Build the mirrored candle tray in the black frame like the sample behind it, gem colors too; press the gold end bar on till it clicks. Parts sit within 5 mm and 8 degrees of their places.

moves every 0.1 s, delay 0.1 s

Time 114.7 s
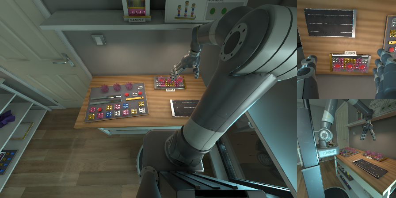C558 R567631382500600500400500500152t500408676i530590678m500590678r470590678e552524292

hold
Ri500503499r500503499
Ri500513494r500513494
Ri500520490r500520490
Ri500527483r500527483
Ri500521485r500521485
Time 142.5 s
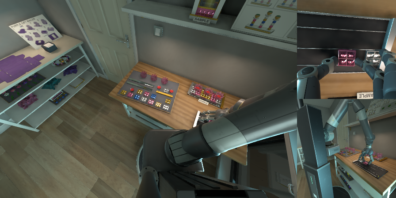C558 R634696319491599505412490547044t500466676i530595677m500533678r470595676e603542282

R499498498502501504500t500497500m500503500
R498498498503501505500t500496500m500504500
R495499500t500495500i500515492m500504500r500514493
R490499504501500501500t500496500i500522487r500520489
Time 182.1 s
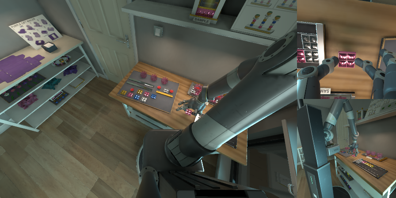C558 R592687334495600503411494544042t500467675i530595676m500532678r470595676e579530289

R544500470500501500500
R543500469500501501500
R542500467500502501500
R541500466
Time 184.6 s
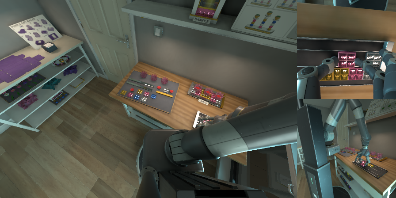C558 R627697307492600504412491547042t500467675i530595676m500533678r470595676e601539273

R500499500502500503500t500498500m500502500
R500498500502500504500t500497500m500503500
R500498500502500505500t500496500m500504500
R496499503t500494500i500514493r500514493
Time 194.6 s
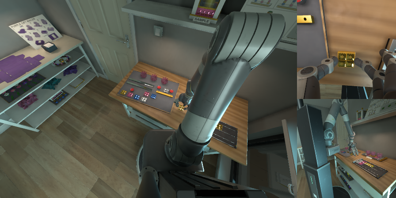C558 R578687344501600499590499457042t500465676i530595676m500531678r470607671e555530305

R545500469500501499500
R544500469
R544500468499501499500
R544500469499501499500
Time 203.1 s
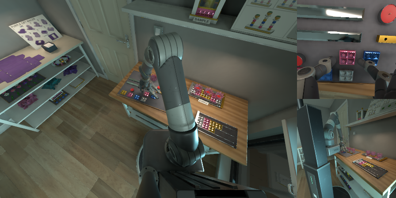C558 R497696391500600500593500463057t500459675i530624657m500539678r470624657e516551330

R500505500
hold
hold
Rt500504500m500495500
hold
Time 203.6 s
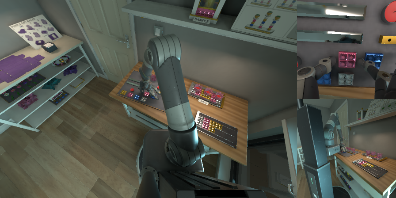C558 R497698391500600500593500463057t500459675i530624657m500539678r470624657e516552331

Rt500504500
Rt500504500m500495500
Rt500504500m500495500
Rt500504500m500495500
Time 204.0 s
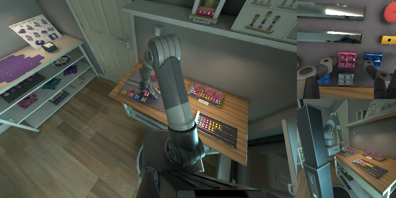C558 R497698391500600500593500463047t500464676i530624657m500534678r470624657e515552331

Rt500501500m500499500
Rt500503499i500499501m500493498r500499501
Rt500507498i500495504m500486496r500493506
Rt500511497i500493506m500482495
R500495500i500492506r500492506
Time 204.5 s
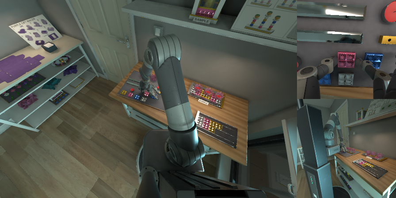C558 R497698391500600500593500463043t500465675i530621659m500531677r470621660e516552331

R500487500t500512498i500492506m500483496r500492506
R505481497i500492506r500492506
R514480492t500512497i500492505r500492505
R526483486500501500500i500492505r500492505
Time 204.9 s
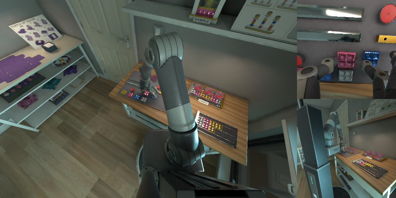C558 R499692390500600501593500463042t500466676i530612667m500531678r470611667e518547327

R536487481i500492505m500483495r500492505
R543492477i500492505r500492505e527483486
R546496475499501500500i500492504r500492504
R546498475i500491504r500495502
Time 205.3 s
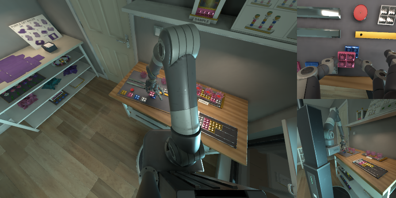C558 R515687381500600501592500462042t500466676i530602673m500531678r470601673e529539320

R546500475500501500500
R546500475r500497501
R547500475499501500500
R546500475
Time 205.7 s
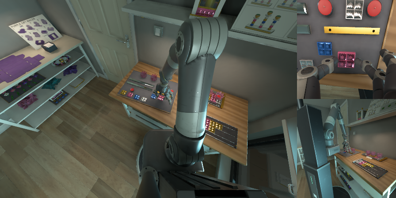C558 R536686370499600501592501460042t500466676i530595676m500531678r470596675e539534315

R546500475499501499500
R546500474
R546500475500501500500
R546500475500502500500
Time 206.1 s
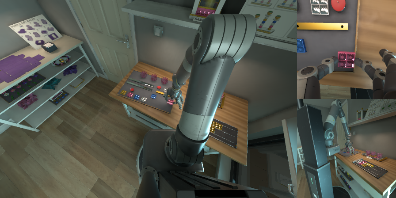C558 R557686359500600500591500459042t500466676i530595676m500531678r470595676e549531310

R547500475
R546500475
R546500475e524498488
R546499475500501499500e525499488
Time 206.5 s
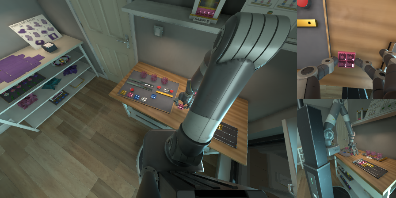C558 R578686348499600501591501458042t500466676i530595676m500531678r470595676e560530304

R546499475500502499500e522500489
R546500475
R546500475499501500500
R547500475
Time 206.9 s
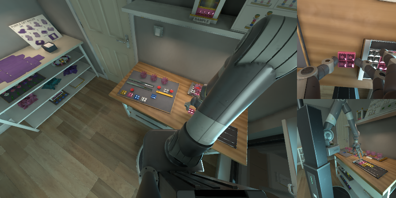C558 R598686337500600501590501456042t500466676i530595676m500531678r470595676e570530299

R547500475500501499500
R546500475500501499500
R545500474
R546500475500501500500
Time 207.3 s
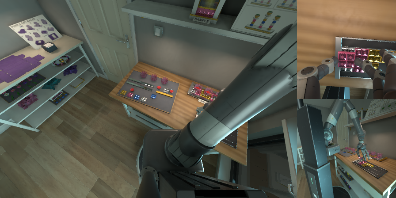C558 R619686326500600501589501455042t500466676i530595676m500531678r470595676e580533295

R546500475
R546500475499501499500
R546500475499501499500
R546499475500501499500e524510486
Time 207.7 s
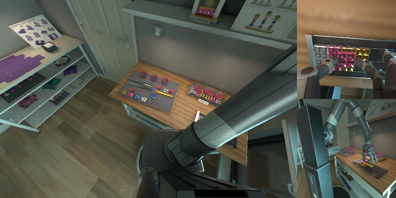C558 R640687314500600500589500454042t500466676i530595676m500531678r470595676e590537291

R546500475
R541501477500501500500
R535504482
R525507487500501499500
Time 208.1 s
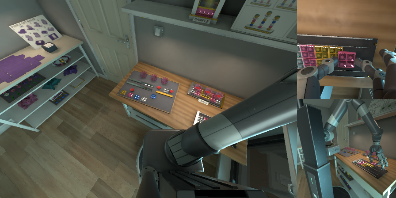C558 R659687304499600500588501453042t500466676i530595676m500531678r470595676e601542286

R514511492
R505510497
hold
R500500500
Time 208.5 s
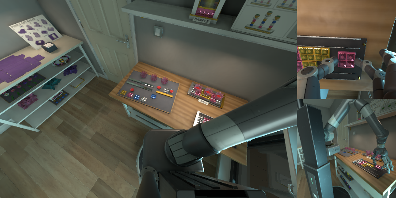C558 R665691301500600500588501452042t500466676i530595676m500531678r470595676e604545286

hold
R500500500
R500504500
R500511501
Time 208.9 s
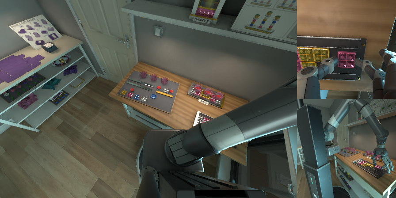C558 R665691301500600500588500452042t500466676i530595676m500531678r470595676e605546286

R500514501
R500511500
R500507500
R500504500
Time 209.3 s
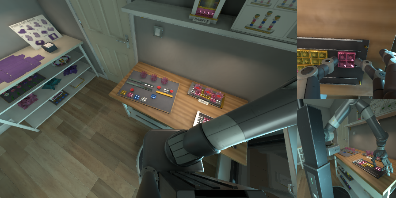C558 R665696301500600500588500452042t500466676i530595676m500531678r470595676e608548287

R500503500
hold
hold
R500500500500500501500t500508498m500487497
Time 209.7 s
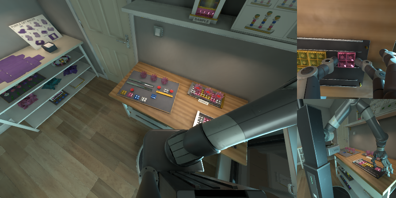C558 R665697301500600500588500452042t500466676i530595676m500531678r470595676e608549287

R500499500501500502500t500503499m500496499
R500499500502500503500t500499500m500501500
R500498499502500504500t500498500m500502500
R501497499503500506500t500497500m500503500
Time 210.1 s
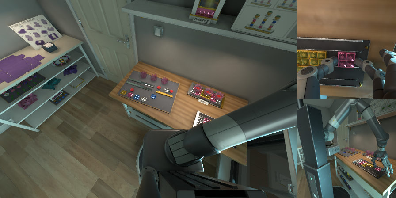C558 R665697301496600502588504452045t500465676i530595676m500533678r470595676e609550285

R500496500504499508500t500496500m500504500
R496497502t500495500i500514493m500505500r500514493
R491499505501500502500i500520489r500520489
R486500508r500519488
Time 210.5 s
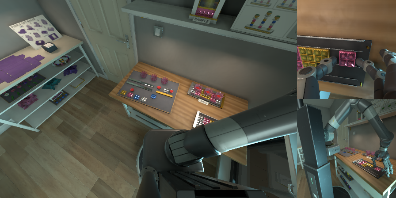C558 R664696302488599506587513453053t500461676i530602673m500538678r470603672e611550282

R485500508i500514490r500515489
R487500507i500511491r500511492
R490500505i500509493r500507494
R495500502r500503497
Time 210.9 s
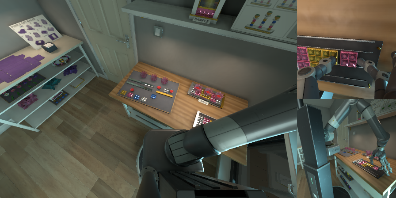C558 R658696305488599506587514453056t500459676i530620660m500539678r470623659e609548284

Ri500503498r500502498
hold
hold
R500490500t500499500m500501500r500505496
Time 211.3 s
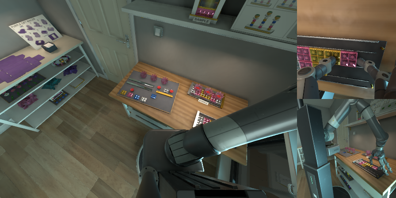C558 R657696305488599506587514453056t500459676i530625657m500539678r470622660e609548284

R497481502
R488479506500500499500r500502498
R477482512
R465486519500499500500
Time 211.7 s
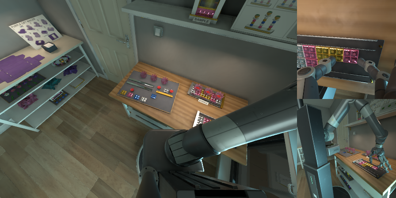C558 R653689307489599506587513453057t500459676i530625657m500539678r470625657e601542284

R457491522499499500500e474483505
R453495524499499499500
R452498525
R452500525500499500500
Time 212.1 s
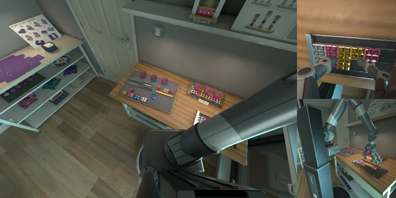C558 R634685317490599505588511454057t500459676i530625657m500540678r470625657e589535287

R451500525500499500500
R451500524500499500500
R452500524500499500500
R452500524499499500500
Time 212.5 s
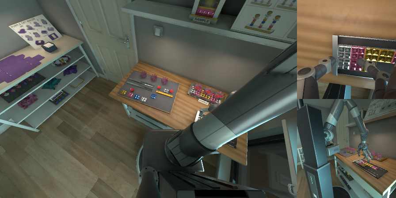C558 R612685328491599505589510455057t500459676i530625657m500540678r470625657e579531292

R451500524
R451500523500499499500
R451499523
R451500523500499500500
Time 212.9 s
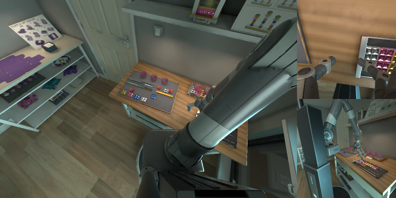C558 R590685338492600504589508456057t500459676i530625657m500540678r470625657e567529297

R451500523500499500500e482499510
R452500522500499500500
R452500522500499500500
R450500522500499500500
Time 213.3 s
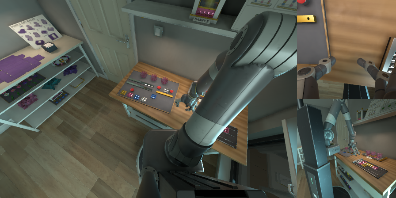C558 R568685348493600503590507457057t500459676i530625657m500540678r470625657e558529303

R450500522500499500500
R451500521500499499500
R451500521
R450500521500499500500
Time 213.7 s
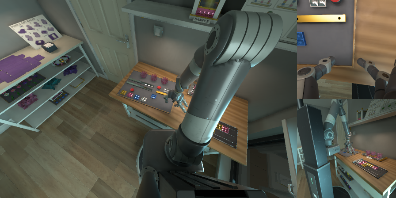C558 R546685358495600502591506458057t500459676i530625657m500540678r470625657e546530308

R450499520500499500500
R450500520500499500500
R450500520500499500500e478508512
R450500520500499500500e478509511
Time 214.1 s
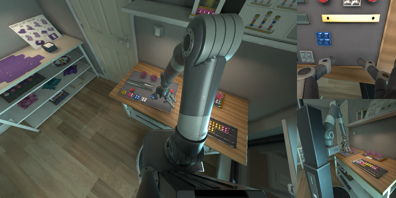C558 R524685367496600502591505459057t500459676i530625657m500540678r470625657e534533313

R450500519500499500500e476510511
R450500518e475511510
R450500519500499499500e475512510
R450500519
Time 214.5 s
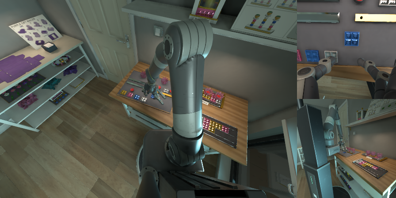C558 R501685375497600501592503460057t500459676i530625657m500540678r470625657e523539318

R449500518
R449500517500499500500
R449499517
R449500517500499500500
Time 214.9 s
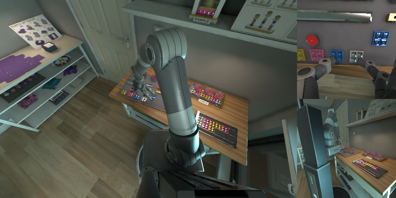C558 R478685383498600500592502461057t500459676i530625657m500540678r470625657e510546322

R449500517
R449500517501499499500
R450500516
R454501514500499500500e479526510
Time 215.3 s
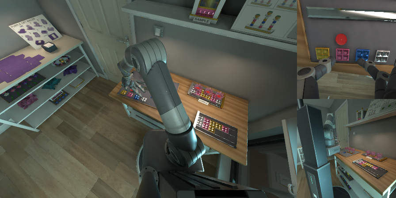C558 R455685390500600500593500463057t500459676i530625657m500540678r470625657e497557326

R462503512
R475507509
R485510504
R494507502
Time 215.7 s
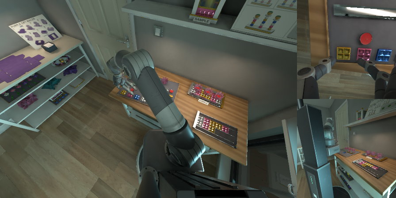C558 R440687395500600499593499463057t500459676i530625657m500540678r470625657e491566329

hold
R501500500
R501500499500500500500
hold
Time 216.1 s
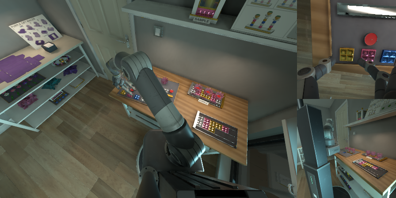C558 R439688395500600500593500463057t500459676i530625657m500540678r470625657e491567329

R500501500
R500505500
R500511500
R501516500
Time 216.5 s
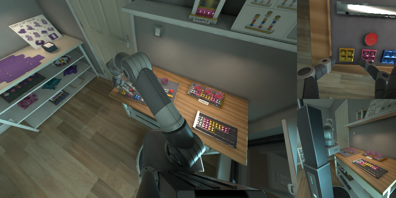C558 R439691395500600500593500463057t500459676i530625657m500540678r470625657e490568330

R501517500
R501514500
R500510500
R500505500
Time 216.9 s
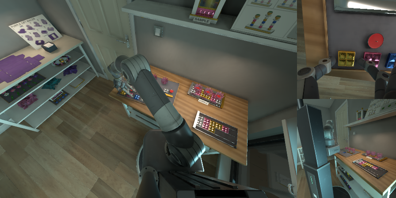C558 R439697395500600500593500463057t500459676i530625657m500540678r470625657e489572331

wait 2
Rt500504500m500496500
Rm500495500
Rt500504500
Rt500504500m500495500
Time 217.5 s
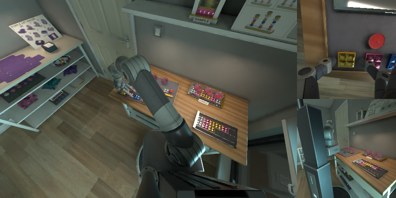C558 R439698395500600500593500463052t500461676i530625657m500537678r470625657e489572331

Rt500504500m500495500
Rt500504500m500495500
Rt500504500m500495500
Rt500501500m500496499
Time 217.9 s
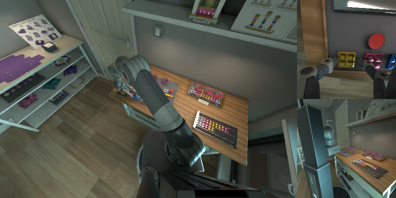C558 R439697395500600500593500463045t500465676i530625657m500533678r470625657e489572331

Rt500505499i500497503m500489497r500495504
R500501500t500510497i500493506m500483495r500493506
R500499500t500511497i500493506m500483495r500493506
R501492500t500512497i500492506m500483495r500492506
R503483499i500492506r500492506
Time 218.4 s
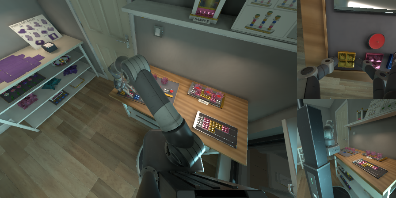C558 R439697395500600500593500463042t500466675i530618663m500531677r470618663e489571331

R511479498i500492506r500492506
R522480497500501500500i500492505r500492505
R535485494i500492505r500492505
R545489491r500492504
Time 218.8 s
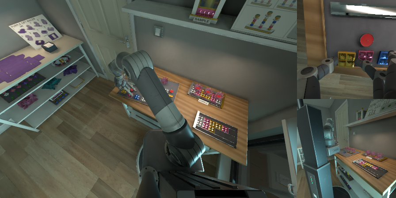C558 R446689394500600500593500463042t500466675i530608670m500531677r470608670e495561328

R551494489i500494504r500492504e528474495
R551497488500501499500e527477495
R551499488i500497502m500483496r500493503
R551500487i500500499
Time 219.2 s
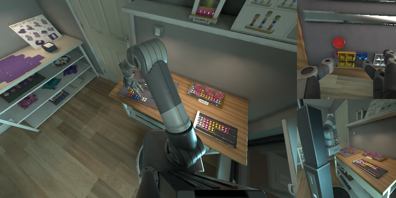C558 R469686389500600501592500462042t500466675i530602674m500531677r470599674e507550325

R552500486499501500500
R552500485i500500499
R551500485i500496502
R550500484i500494503
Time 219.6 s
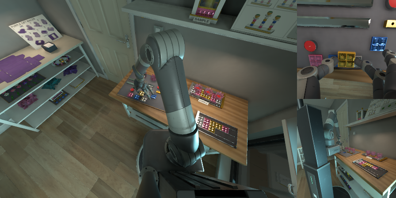C558 R492687383500600500592501461042t500466675i530601673m500531678r470595676e519543322

R550499483500501499500
R550499482
R550500481
R550500481499501500500e527491492
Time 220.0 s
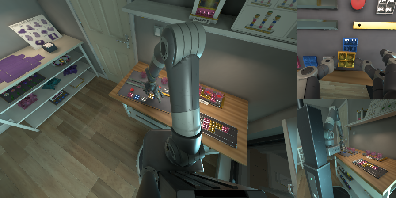C558 R514686375500600501592500460042t500466675i530596676m500531678r470595676e529537318

R549500480e527491492
R548500480e524492491
R548500479e522493490
R548500478499501499500e522493489
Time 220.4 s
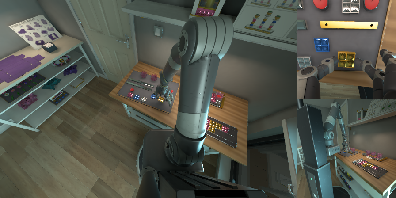C558 R536687367500600500591501459042t500466675i530596676m500531678r470595676e541533314

R549500477
R548500477500501499500
R547500476
R547499475500501500500
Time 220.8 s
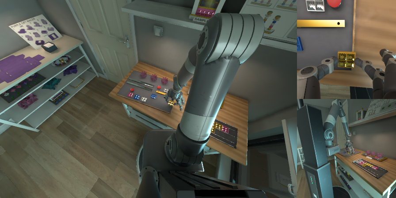C558 R558687357500600500591500458042t500466675i530596676m500531678r470595676e551531308

R547500474
R547500474
R545499474499501499500
R545500473
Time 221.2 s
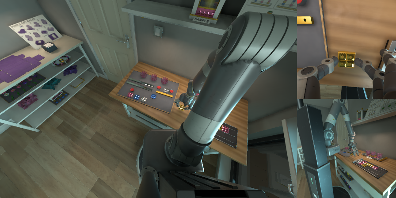C558 R579686345500600500590500457042t500466675i530596676m500531678r470595676e561530303

R545500472
R545500472500501500500
R544500471
R544500470500501499500e523502486
